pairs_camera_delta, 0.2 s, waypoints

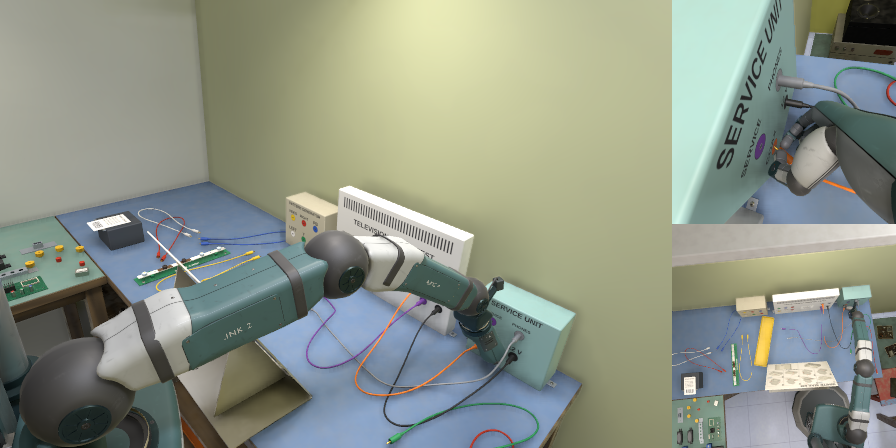R 343 285 1015, 8 26 96, 47 84 -27, 0, tips 19 36 107, 19 57 109, 7 45 63. Base. Camera 720, 5 -90 -43

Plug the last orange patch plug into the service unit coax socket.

position x=+0 y=-1 z=+0 rotation rx=+0.0 ry=+0.4 rz=+0.0 grip=+1 thumb thumb_x=+2 thumb_y=+18 thumb_z=-11 index index_x=+3 index_y=-17 index_z=-11 middle middle_x=+0 middle_y=+0 middle_z=+0 | base forward=+0 left=+0 turn_left=+0.0
